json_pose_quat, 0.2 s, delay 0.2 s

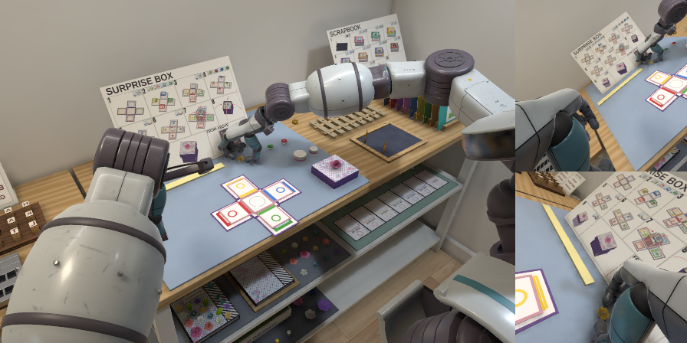R 909 0 825, 2 0 -100, 82 57 2, 17, tips 24 32 134, 26 84 135, 9 55 93. L 602 401 1029, 0 0 -100, -99 17 0, 35, tips 23 -20 140, 23 -96 142, 9 -54 93. Base. Camera 67 549 1548, 64 -47 -61, -59 -81 0
{"right": {"position": [0.909, 0.000, 0.825], "rotation": [0.009, 0.463, 0.886, 0.004], "gripper": 0.017, "thumb": [0.024, 0.032, 0.134], "index": [0.026, 0.084, 0.135], "middle": [0.009, 0.055, 0.093]}, "left": {"position": [0.602, 0.401, 1.029], "rotation": [0.000, -0.645, 0.765, 0.001], "gripper": 0.035, "thumb": [0.023, -0.020, 0.140], "index": [0.023, -0.096, 0.142], "middle": [0.009, -0.054, 0.093]}, "base": [0.000, 0.000, 0.000]}

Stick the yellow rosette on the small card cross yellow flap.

{"right": {"position": [0.909, 0.000, 0.829], "rotation": [0.009, 0.463, 0.886, 0.003], "gripper": 0.009, "thumb": [0.024, 0.037, 0.133], "index": [0.026, 0.079, 0.135]}, "left": {"position": [0.603, 0.401, 1.029]}}
